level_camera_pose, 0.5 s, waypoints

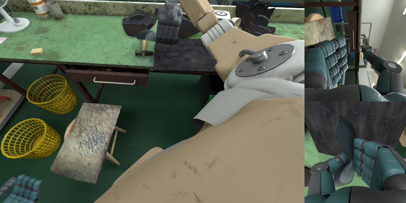R 75 437 701, -11 99 -2, -5 -3 -100, 13, tips 0 -32 179, 43 7 183, 14 7 183, -14 7 183, -43 7 183. L -541 612 -23, 25 -4 97, -1 -100 -4, 49, tips 0 39 180, 43 -36 183, 14 -36 183, -14 -36 183, -43 -36 183. Camera 1281, 0 85 52, 100 0 0
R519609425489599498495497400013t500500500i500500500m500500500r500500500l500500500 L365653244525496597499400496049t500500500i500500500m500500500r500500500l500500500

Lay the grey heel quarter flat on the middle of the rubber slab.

R568610418500600499501499400000t500505498i500498499m500498499r500498499l500498499 L365653244524496597499400496049t500499500
